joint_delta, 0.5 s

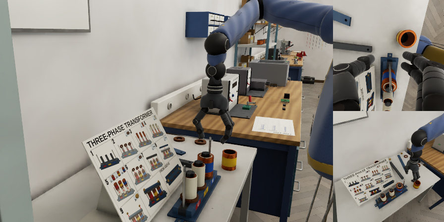R joints 107 33 -117 130 -67 0 -7, 556 -124 147, -1 1 -100, -98 -19 1, 68, tips 0 -46 177, 15 45 178, -15 44 178. Torso joints 792. Base. Camera 64 910 551, 55 -79 -26, -82 -57 1

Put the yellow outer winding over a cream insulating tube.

R483561465563499434491501t500500500i500500500m500500500 T501 B500500500
